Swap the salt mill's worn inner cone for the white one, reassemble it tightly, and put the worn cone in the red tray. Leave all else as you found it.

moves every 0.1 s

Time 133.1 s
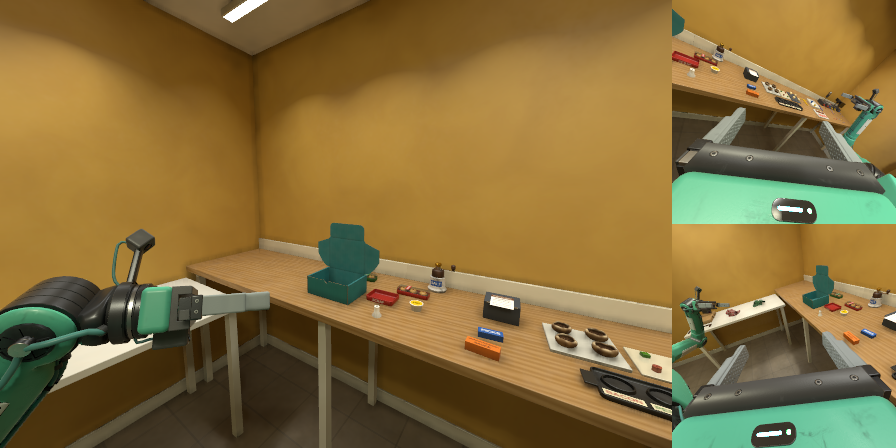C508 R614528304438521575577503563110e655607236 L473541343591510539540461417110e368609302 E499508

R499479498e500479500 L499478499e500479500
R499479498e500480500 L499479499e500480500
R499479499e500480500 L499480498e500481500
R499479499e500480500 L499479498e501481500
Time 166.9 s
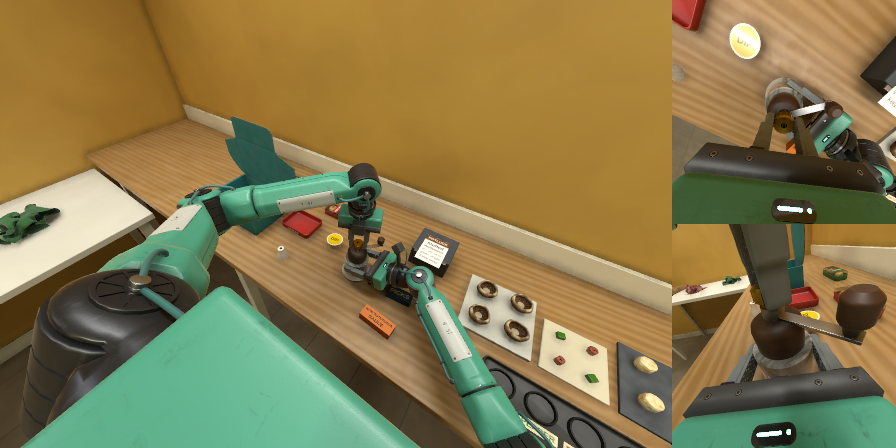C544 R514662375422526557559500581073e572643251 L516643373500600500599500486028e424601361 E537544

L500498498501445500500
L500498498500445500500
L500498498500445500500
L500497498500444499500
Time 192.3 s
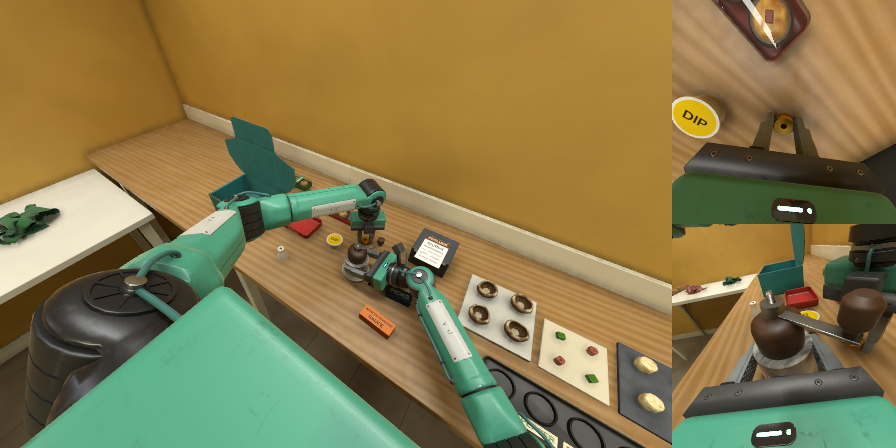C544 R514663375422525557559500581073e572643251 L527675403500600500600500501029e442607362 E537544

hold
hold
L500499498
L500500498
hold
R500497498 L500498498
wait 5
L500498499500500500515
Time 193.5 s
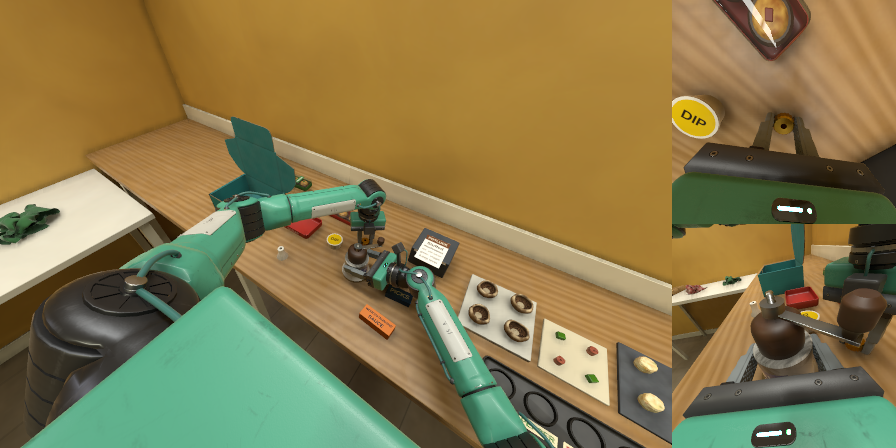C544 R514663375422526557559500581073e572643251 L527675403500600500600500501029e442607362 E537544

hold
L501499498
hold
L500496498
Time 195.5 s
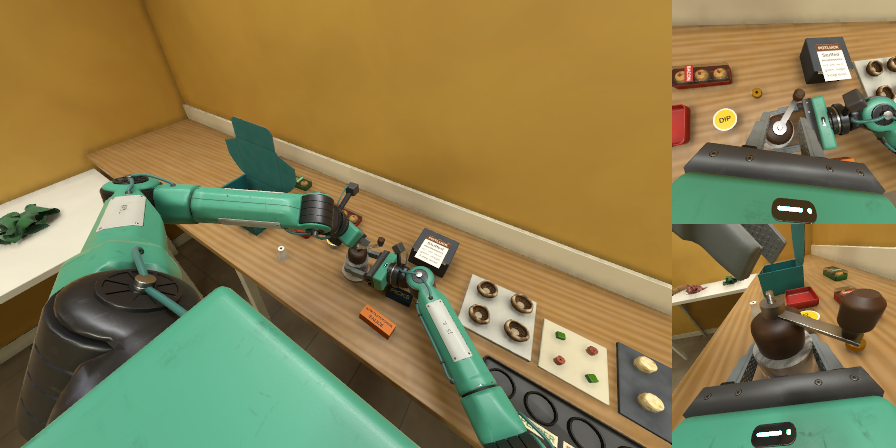C544 R514663375422526557559500581073e572643252 L519636374552577537558500418041e397587353 E537544

hold
L499498499500500500500
hold
L500501499
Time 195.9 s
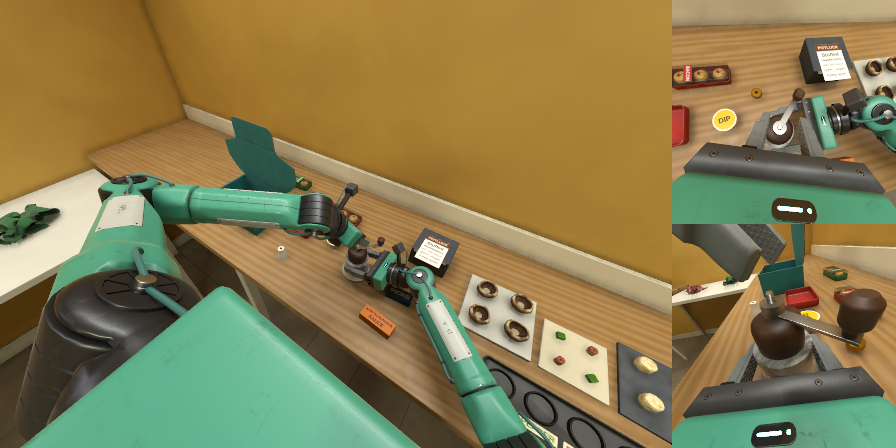C544 R514663375422526557559500581073e572643252 L518636374553577537557500418041e396586353 E537544

L500509499500499500500
L500517500
L499519500500498500500
L499515499
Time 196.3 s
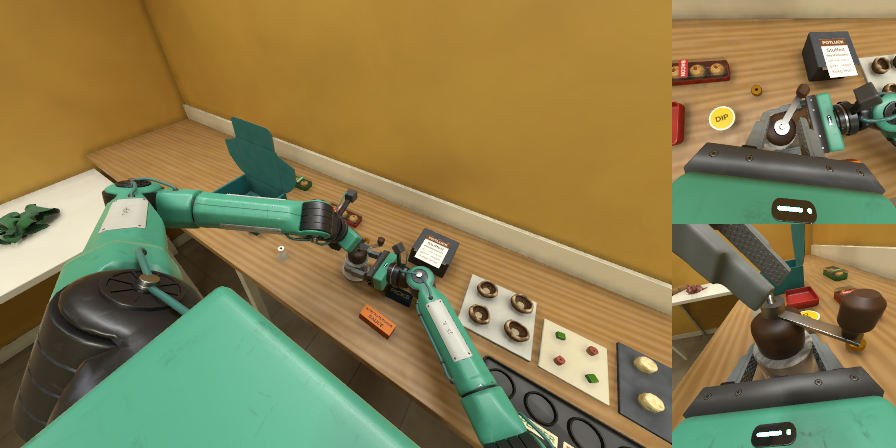C544 R514663375422526557559500581073e572643251 L518642375552577538559500419041e397589353 E537544

L500508499
L500503498500500500473
hold
hold
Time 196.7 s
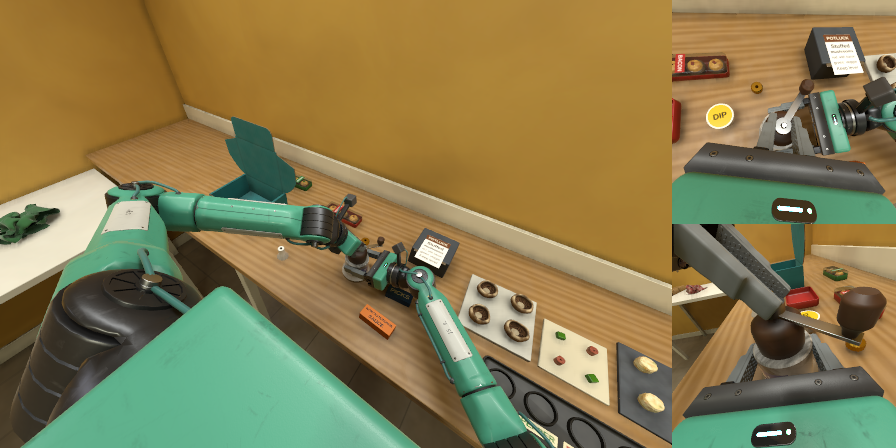C544 R514663375422525557559500581073e572643252 L518645375552577538559500419021e397590352 E537544

hold
hold
R501497498
L500498499500500500490
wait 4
L500489498
L500480498e500491503
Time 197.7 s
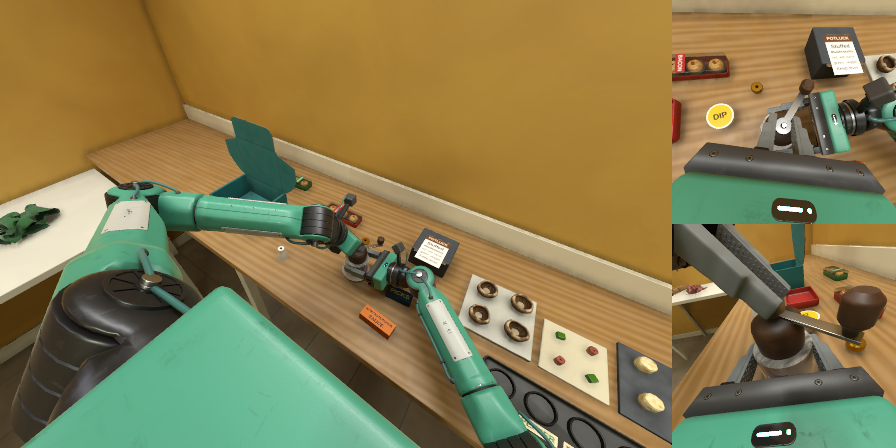C544 R514663375422526557559500581073e572643252 L518644375552577538559500419021e397590352 E537544

L499473498e498487503
L495473498501499500500
L485478500501498500500
L474485501500497500500
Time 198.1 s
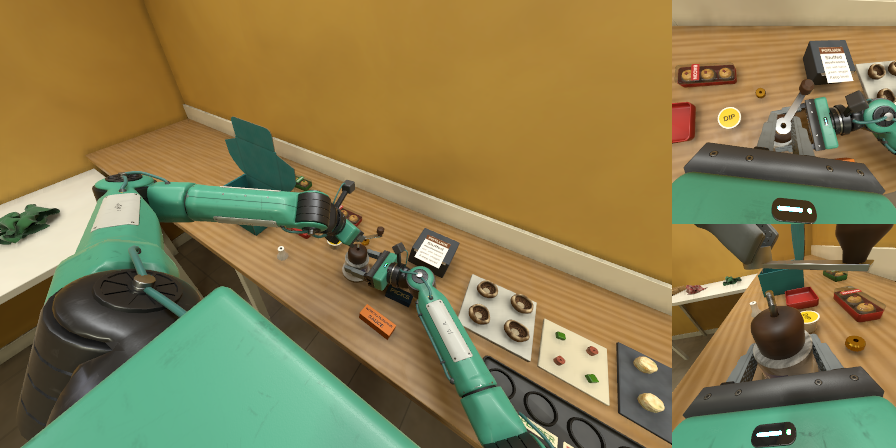C544 R514663375422525557559500581073e572643251 L515634375551577539560500420021e394584352 E537544

L461493503500496500500
L453500504500495500500
L452509504500495500500
L457519504500496500500
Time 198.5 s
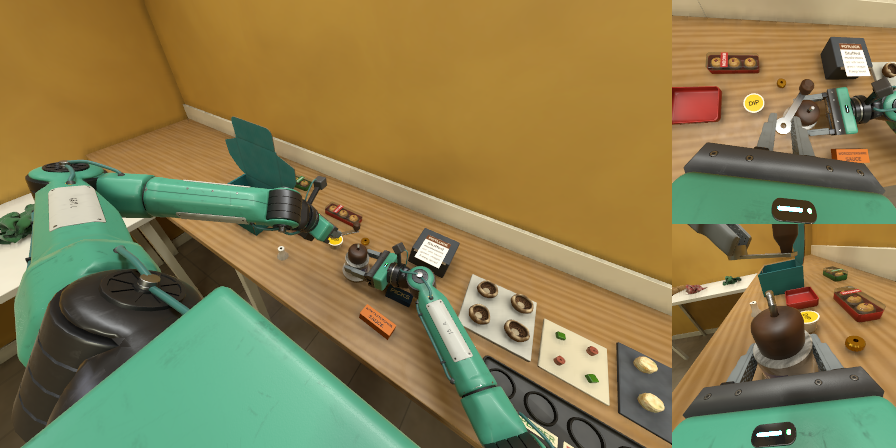C544 R514663375422525557559500581073e573643251 L498634378549577542565500424021e380572343 E537544

L466529503500497500500
L475535502500497500500
L484537500
L489537500500498500500
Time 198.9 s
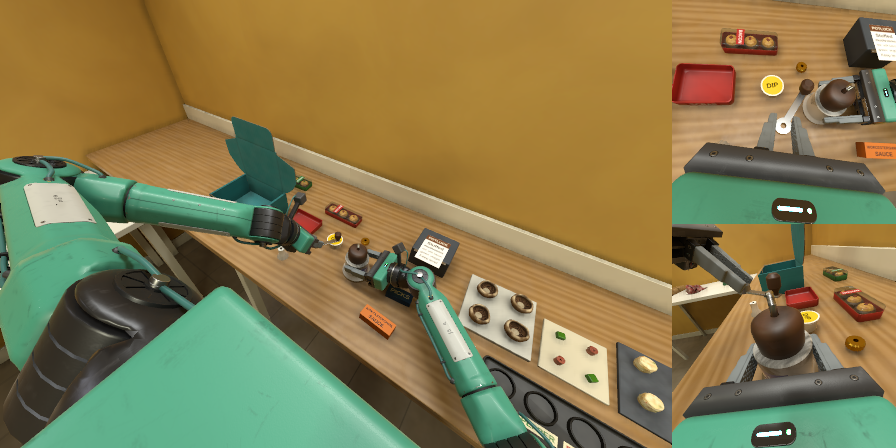C544 R514663375422525557559500581073e573643252 L486648380547577544568500427021e376568339 E537544

L492537499
L495536499
L497529499
L499519499
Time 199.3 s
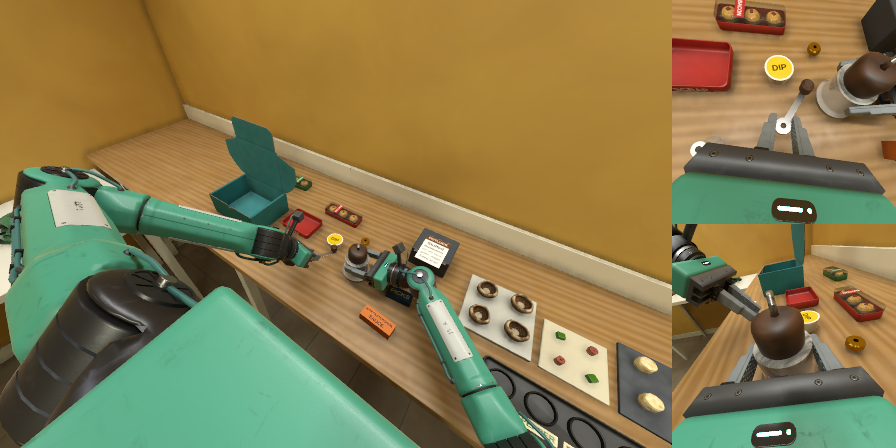C544 R514663375422525557559500581073e573643251 L483663380547577544569500428021e378574340 E537544

L500514498
L500514498e503514500
L501513498e500518496
L500513499501500500500e498522492
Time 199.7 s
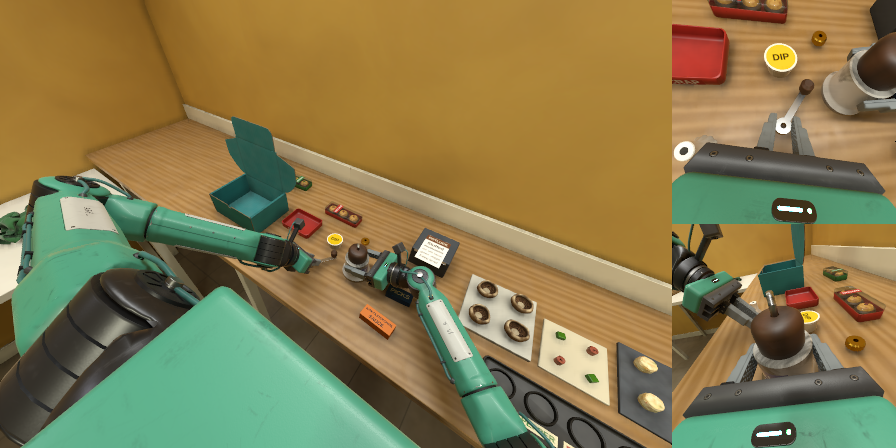C544 R514662375422525557559500581073e572643251 L483670380546577544569500428021e379579340 E537544

L500510499e499519493
L500505499e500510497
L500500499500500500521e502504500
hold
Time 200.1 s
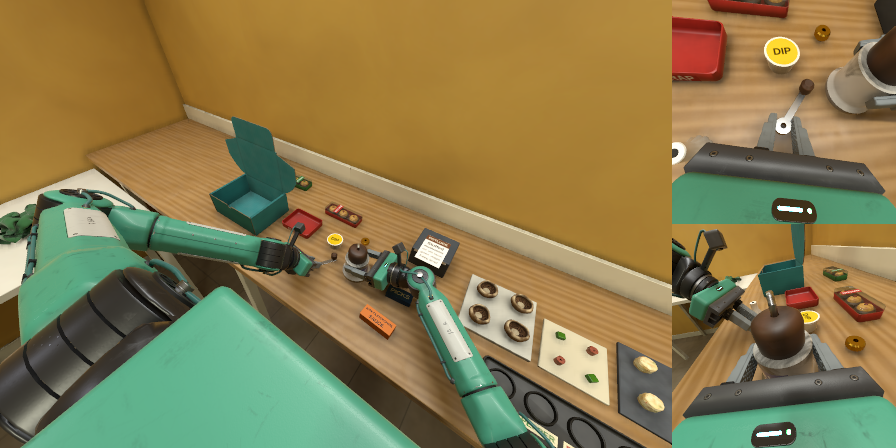C544 R514663375422525557559500581073e573643252 L483673380547576545569500428022e378584338 E537544

hold
hold
hold
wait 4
L499499499
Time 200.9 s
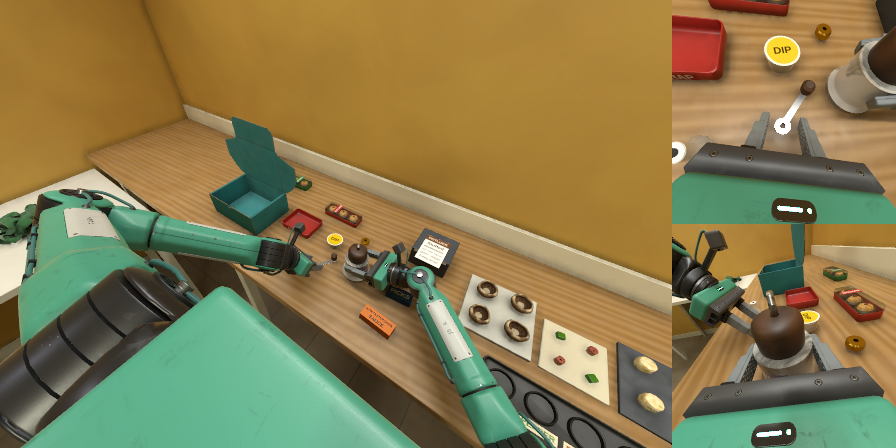C544 R514663375422525557559500581073e573643252 L483673380546577544569500428042e378584338 E537544

hold
hold
hold
L500488498
L502476497
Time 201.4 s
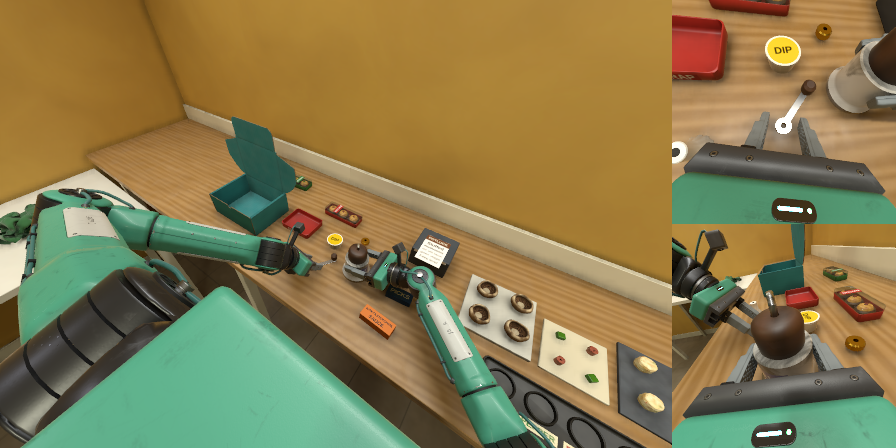C544 R514663375422525557559500581073e573643251 L483672380546577544569500428042e378583338 E537544

L507463497501501500500
L514454495501503500534
L526450493500506500500
L538450492500508501500
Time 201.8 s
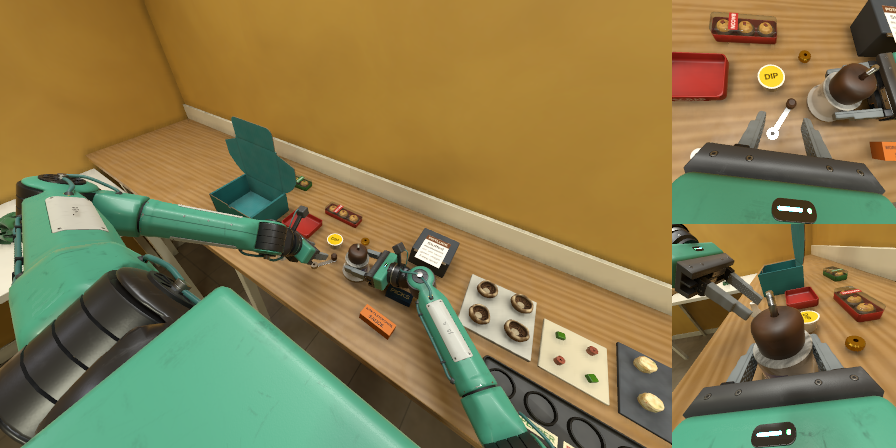C544 R514663375422525557559500581073e573643252 L489655379548576543566500425063e377576339 E537544

L548456490500510500500
L552462489500511500500
L549470490500511500500
L543477492501509500500e532526519
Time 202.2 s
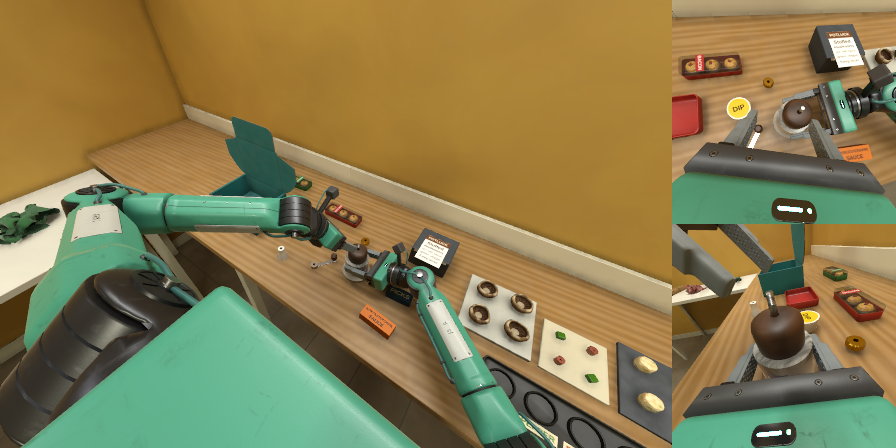C544 R514663375422525557559500581073e572643252 L509639375554577535554500416076e387588346 E537544

L530489493501507500500e524518513
L519497495
L508500496500502499500
L503499497
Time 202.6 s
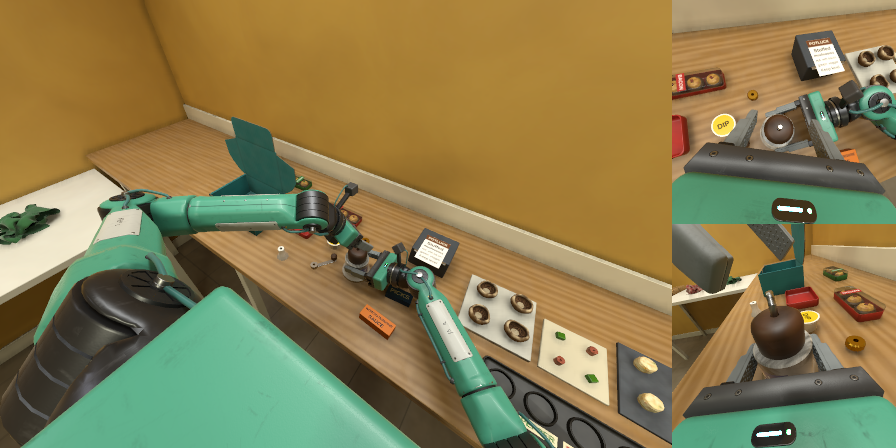C544 R514663375422525557559500581073e572643251 L518637373556577531548500412076e394594349 E537544

L500499498500500500500
hold
hold
L500506499
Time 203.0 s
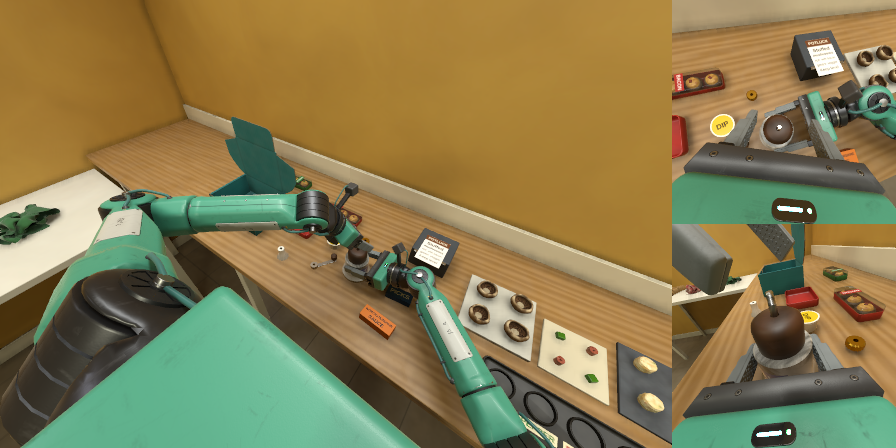C544 R514663375422525557559500581073e572643251 L519637373556577531548500412076e394594349 E537544

L500514500
L499520499
L499521499
L500522499
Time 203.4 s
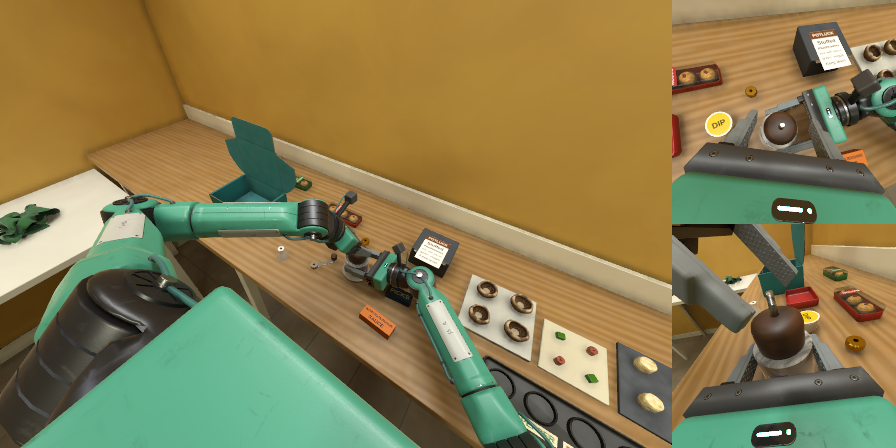C544 R514663375422525557559500581073e572643251 L518644374556577531548500412076e394597348 E537544

L500522499
L500518499
L500512499
L500506499
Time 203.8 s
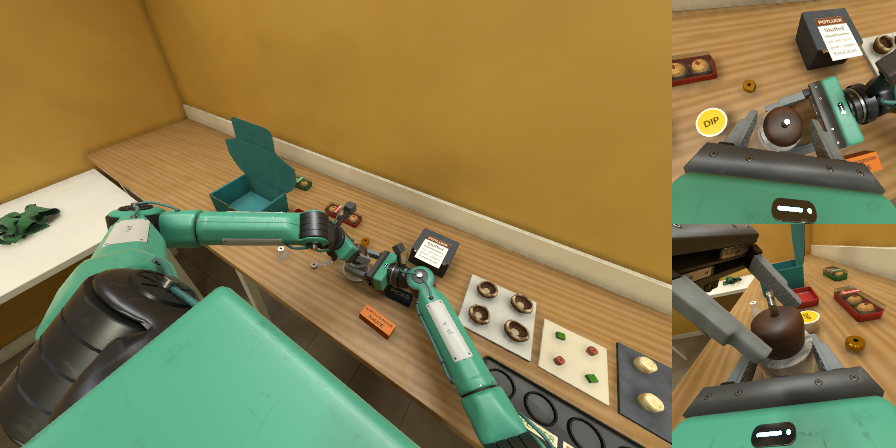C544 R514663375422525557559500581073e572643251 L518652374556577531548500412076e395600347 E537544

L500502498500500500472
hold
hold
hold
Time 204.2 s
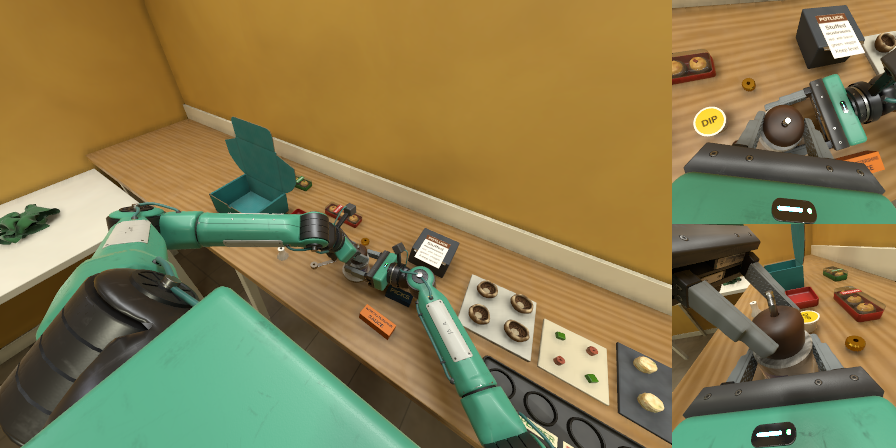C544 R514663375422526557559500581073e572643251 L518653374556577531548500412055e395600346 E537544

hold
L500498498500500500491
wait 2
L500489498
L500479498
L500470498
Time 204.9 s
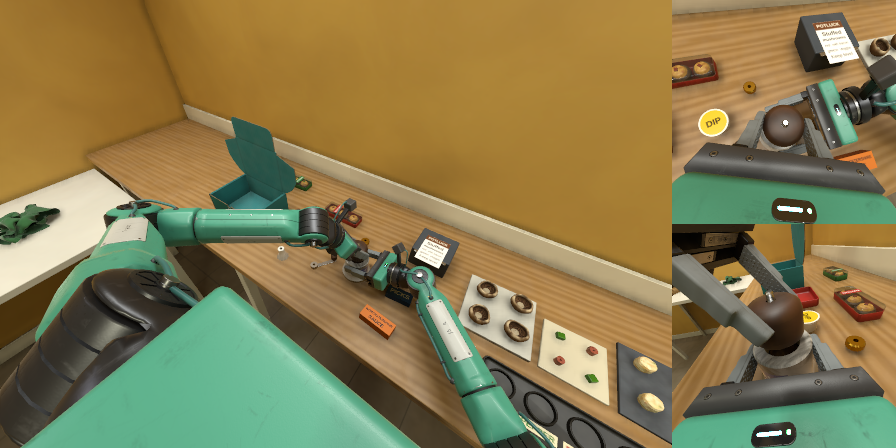C544 R514663375422525557559500581073e572643251 L518648374556577531548500412055e394599347 E537544

L500467498e499486506
L500465498e499486506
L499468497501501500500e499487505
L494476492501503500500
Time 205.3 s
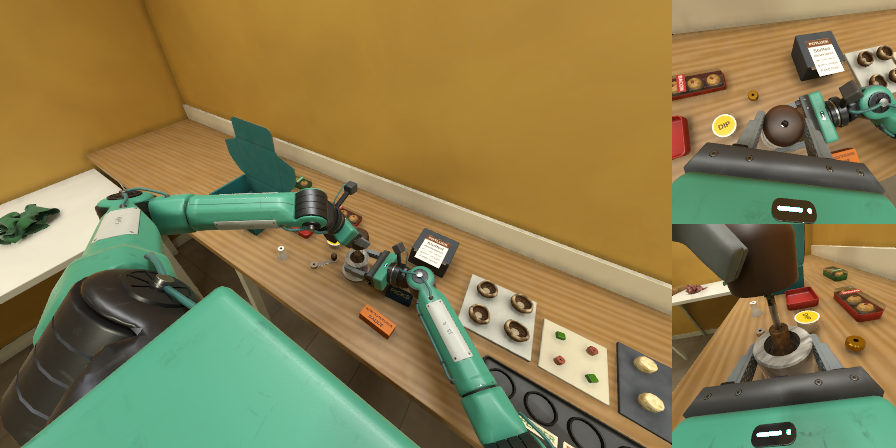C544 R514662375422525557559500581073e572643251 L518635374556577531547501412055e394593349 E537544

L487486487500505500500
L477498480500509500500
L470510474500512500500
L468524473500512500500
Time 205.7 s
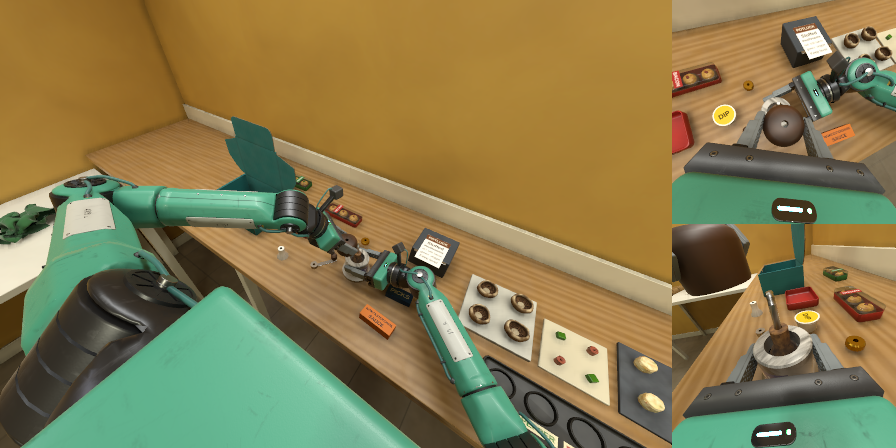C544 R514662375422526557559500581073e573643252 L508636366560576523535501406055e384582345 E537544

L472533475499511500500
L479538482499508500500
L487539488500505500500
L492539492500503500500
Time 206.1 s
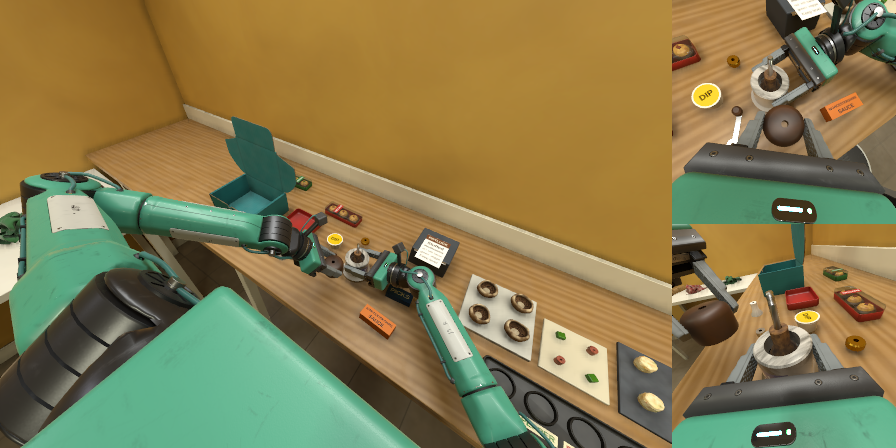C544 R514662375422525557559500581073e573643252 L500652360562576517525500403055e378576340 E537544

L495539494500502500500
L496538496
L498536497
L499527498
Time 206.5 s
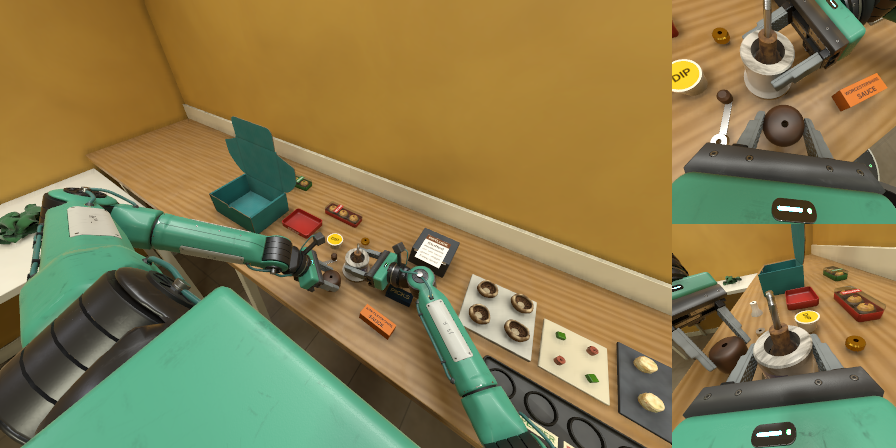C544 R514662375422526557559500581073e573643252 L498668359563576516524500403055e380584340 E537544

L500517498
L500508498
L500503498500500500521
hold
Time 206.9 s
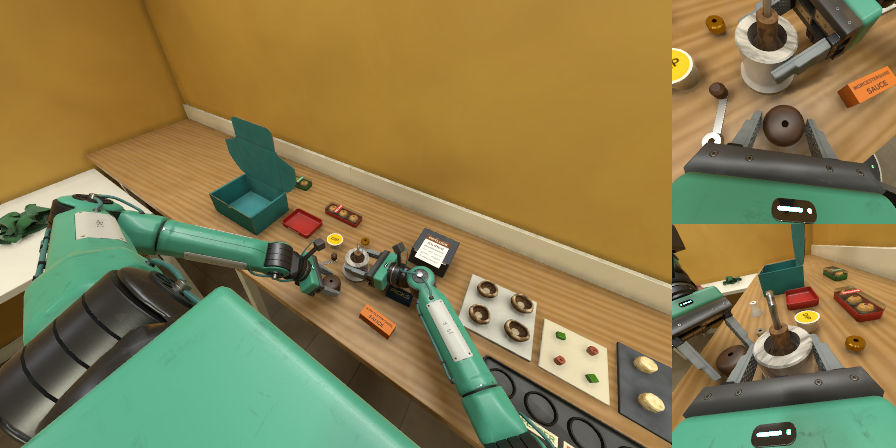C544 R514662375422526557559500581073e573643252 L498672359563576515524500403074e381588339 E537544

hold
hold
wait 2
L500489498
L501479498
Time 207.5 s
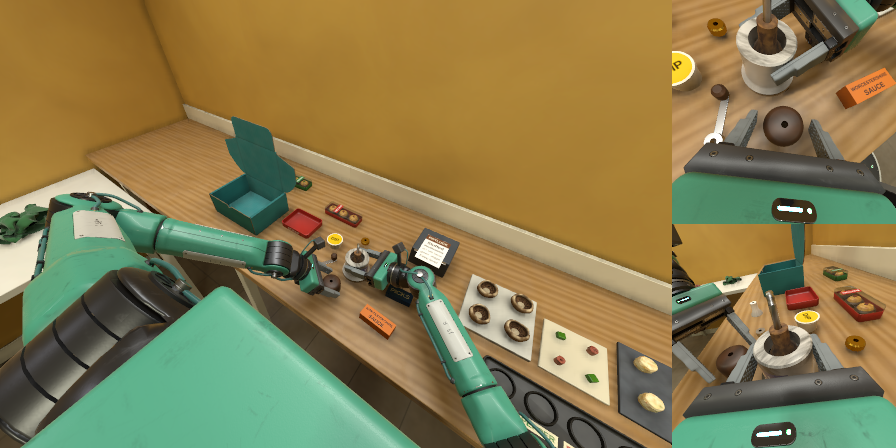C544 R514662375422526557559500581073e573643252 L498669359563576516524500403076e380587339 E537544

L502470499
L505465501501499501470
L513459508501495501500
L523456514500492500500e510503510
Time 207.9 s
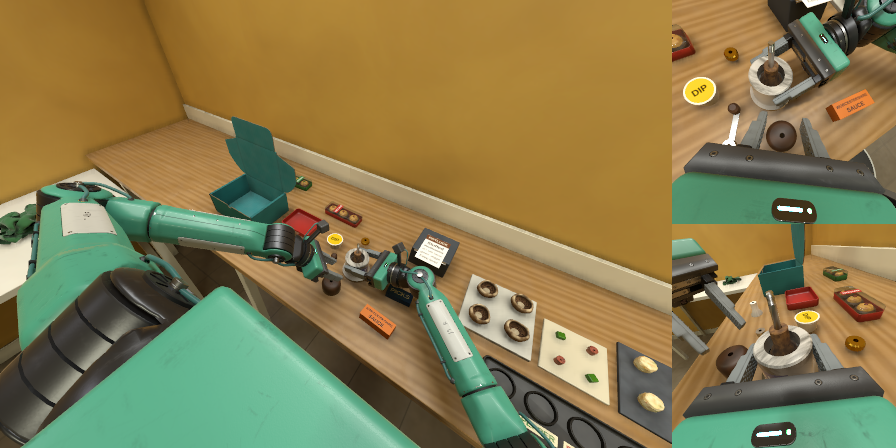C544 R514662375422526557559500581073e573643252 L502654362561577519529501404046e380582341 E537544

L529456519500490500500
L532458522500488500500
L530464520500489500500
L525472517501490499500
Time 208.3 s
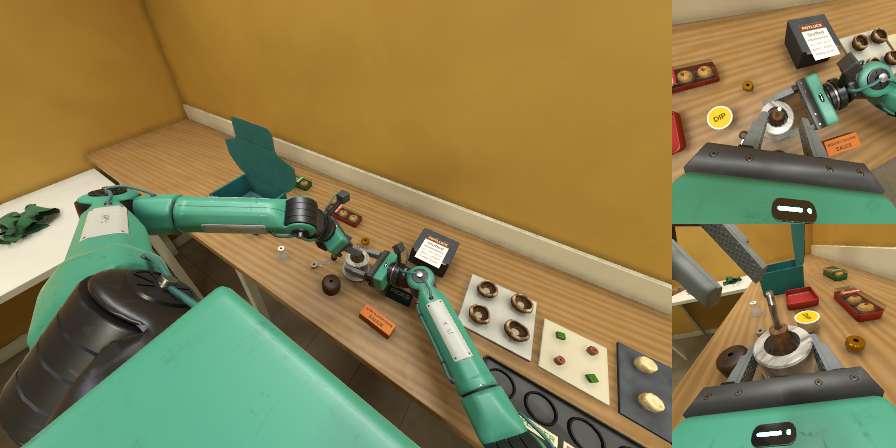C544 R514662375422525557559500581073e572643252 L514638370558577527543500410046e388589346 E537544

L517484512501493500500
L511494507501495500500
L506499503
hold
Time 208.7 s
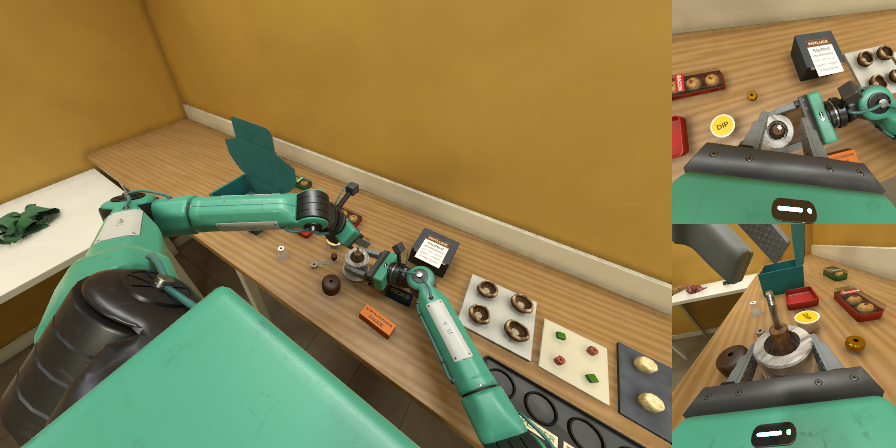C544 R514662375422526557559500581073e572643251 L519636373556577531548501412046e394594349 E537544

hold
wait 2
L500507498
L500515499
L499521499
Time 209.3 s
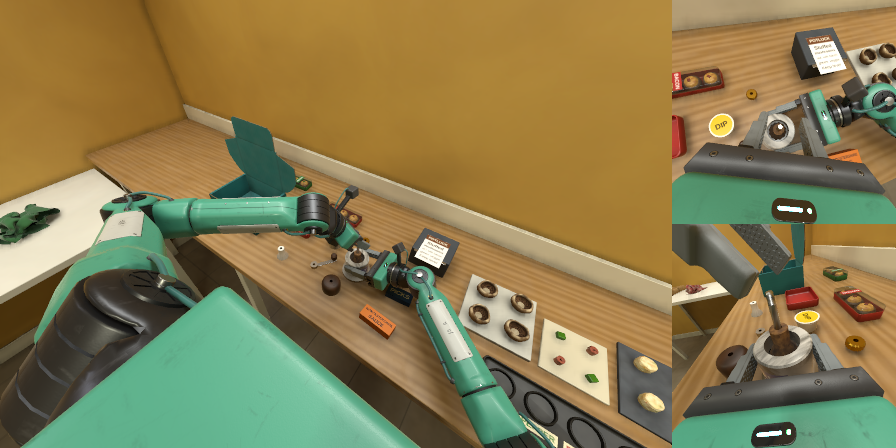C544 R514662375422525557559500581073e572643252 L519640374556577531548501412046e395595349 E537544

L500522499
L500523498
L500522499
L499519499
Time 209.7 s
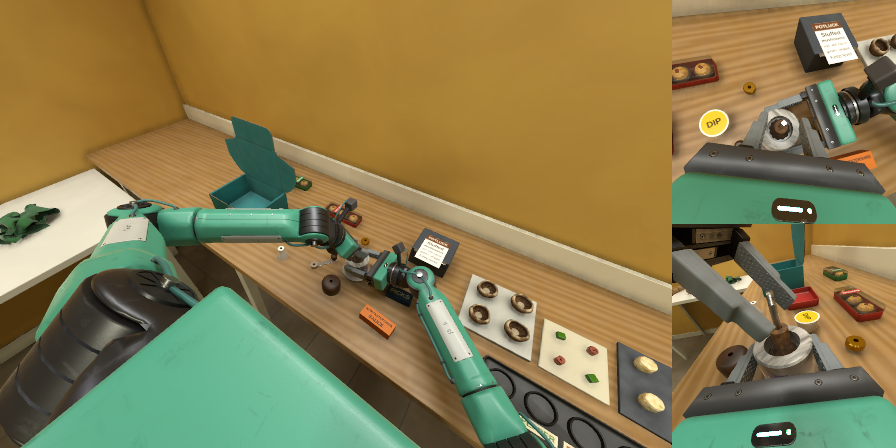C544 R514662375422526557559500581073e572643251 L518650374556577531548501412046e395599347 E537544

L499513499500500500500
L500507498
L500502498500500500467
hold
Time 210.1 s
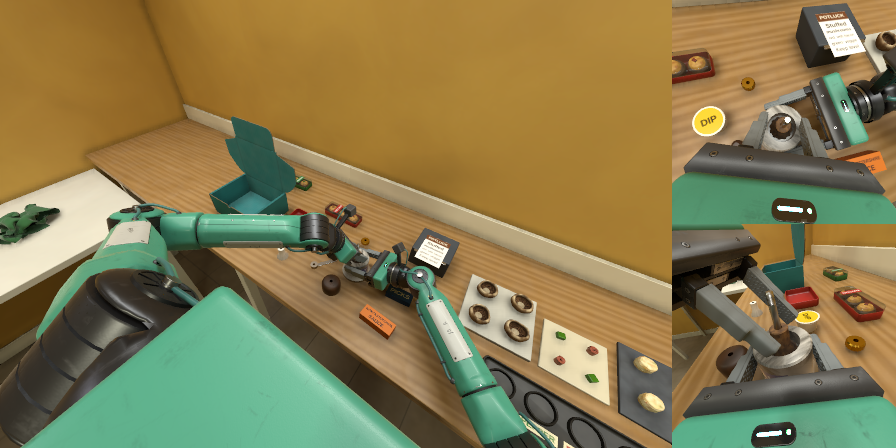C544 R514662375422526557559500581073e572643251 L518654374556577531548501412038e395601346 E537544

hold
hold
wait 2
L501489498500500500490e500493504
L501479498
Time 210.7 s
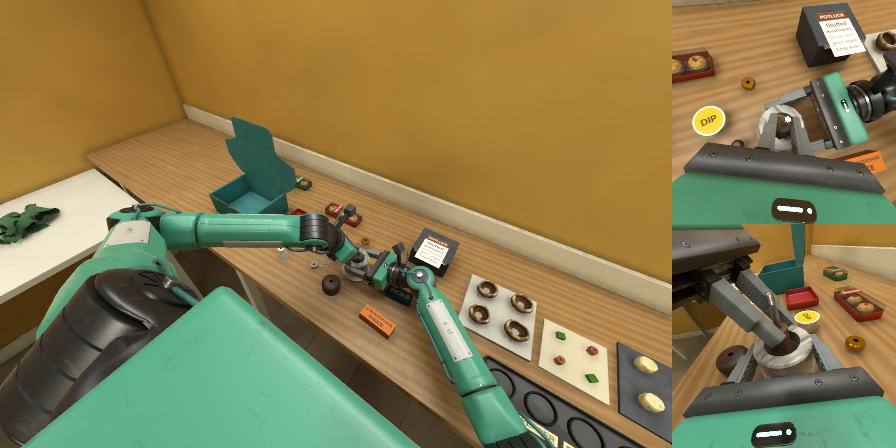C544 R514662375422526557559500581073e572643251 L518653374556577531548500412020e395600347 E537544

L500470499
L500467498
L500465498
L500465498
